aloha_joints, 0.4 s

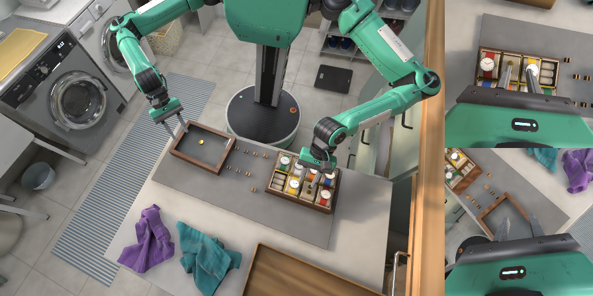R joints 76 47 -75 102 -98 58 -1, 664 -142 206, 37 50 -78, 81 -59 0, 43. L joints 49 58 -53 108 -131 73 43, 650 348 112, 53 0 -85, -1 -100 -1, 33. Torso joints 594. Camera 944 240 884, -36 -27 -89, -39 91 -12
[0.855, 1.005, -0.923, 1.878, -2.289, 1.277, 0.752, 0.30, 1.335, 0.826, -1.316, 1.786, -1.705, 1.008, -0.017, 0.39, 0.594]

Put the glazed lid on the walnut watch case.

[0.901, 0.844, -0.966, 1.940, -2.364, 1.394, 0.813, 0.36, 1.304, 0.964, -1.288, 1.809, -1.701, 0.994, -0.012, 0.39, 0.594]
